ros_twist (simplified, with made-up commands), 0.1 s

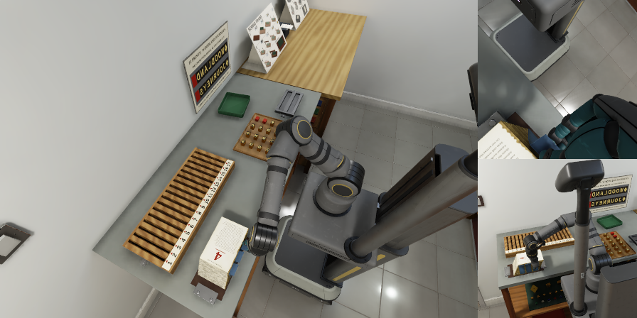R 291 315 93, 71 0 -71, -71 0 -71, 0, tips 13 32 104, 18 45 106, 4 45 105. Base. Camera 196 510 887, 28 -52 -81, -90 -43 -4

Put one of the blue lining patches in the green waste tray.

twist: {linear: {x: -0.030, y: 0.000, z: 0.000}, angular: {x: 0.00, y: 0.00, z: 0.00}}
gripper: {position: 0.000}
thumb: {thumb_x: 0.000, thumb_y: -0.021, thumb_z: 0.001}
index: {index_x: 0.000, index_y: 0.000, index_z: 0.000}
middle: {middle_x: -0.010, middle_y: 0.035, middle_z: 0.000}
cmd_vel: {linear: {x: 0.000, y: 0.000}, angular: {z: 0.00}}
